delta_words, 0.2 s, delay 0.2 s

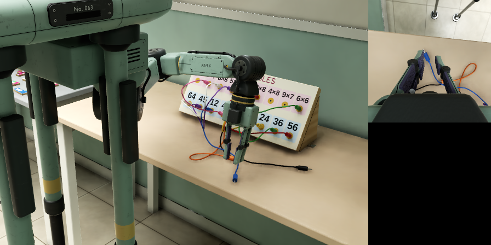R 155 553 1043, -11 98 -15, -83 0 56, 26. Base. Camera 636, 1 40 92, 100 -3 0

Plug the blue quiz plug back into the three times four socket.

R left 1 down 1 near 6 cw 5 B500500500
